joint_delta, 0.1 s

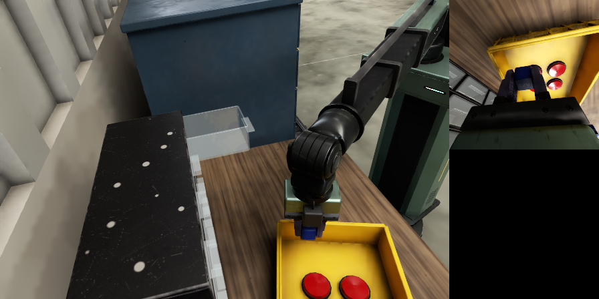R joints -19 187 187 0 -90 -30, 782 252 113, 0 0 -100, -76 65 0, 29. Torso joints 726. Camera 1075 505 608, -36 -70 -61, -84 53 -11

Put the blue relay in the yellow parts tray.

R500500500500500500490 T494
